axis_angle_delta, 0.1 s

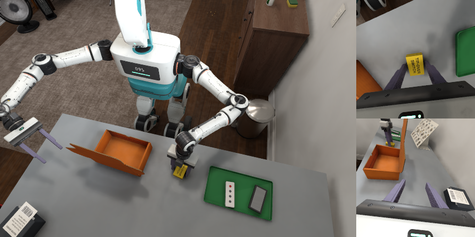R 644 -237 157, 30 78 -55, 95 -25 17, 70. L 521 319 19, 20 -3 -98, 15 99 0, 66. Base. Camera 731 399 934, -46 -17 -87, -29 96 -3

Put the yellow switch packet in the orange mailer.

right position: 0.0 0.0 0.0
left position: 0.0 0.0 -0.3; gripper: 6.3
base: 0.0 0.0 0.0
